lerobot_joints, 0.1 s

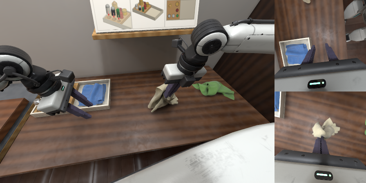R joints 116 67 -107 133 93 -82 72, 371 -247 956, 19 4 -98, -12 -99 -7, 2. L joints 74 42 -66 114 -92 91 -31, 419 102 932, 3 -27 -96, -98 17 -8, 45. Torso joints 335. Base. Head -19 49. Camera 144 -25 1302, 62 -21 -75, -32 -95 0
{"right_j1.pos": 116.0, "right_j2.pos": 67.5, "right_j3.pos": -107.2, "right_j4.pos": 133.4, "right_j5.pos": 93.2, "right_j6.pos": -81.7, "right_j7.pos": 72.4, "right_grip.pos": 2, "left_j1.pos": 73.7, "left_j2.pos": 41.7, "left_j3.pos": -66.4, "left_j4.pos": 113.8, "left_j5.pos": -92.4, "left_j6.pos": 90.7, "left_j7.pos": -31.3, "left_grip.pos": 35, "t1.pos": 335.2, "forward.pos": 0.0, "left.pos": 0.0, "turn_left.pos": 0.0, "pan.pos": -18.8, "tilt.pos": 48.7}

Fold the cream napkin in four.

{"right_j1.pos": 117.0, "right_j2.pos": 68.7, "right_j3.pos": -104.5, "right_j4.pos": 131.1, "right_j5.pos": 97.6, "right_j6.pos": -81.6, "right_j7.pos": 61.2, "right_grip.pos": 0, "left_j1.pos": 73.7, "left_j2.pos": 41.7, "left_j3.pos": -66.4, "left_j4.pos": 113.8, "left_j5.pos": -92.5, "left_j6.pos": 90.7, "left_j7.pos": -31.3, "left_grip.pos": 35, "t1.pos": 335.2, "forward.pos": 0.1, "left.pos": 0.1, "turn_left.pos": 0.0, "pan.pos": -18.7, "tilt.pos": 48.7}
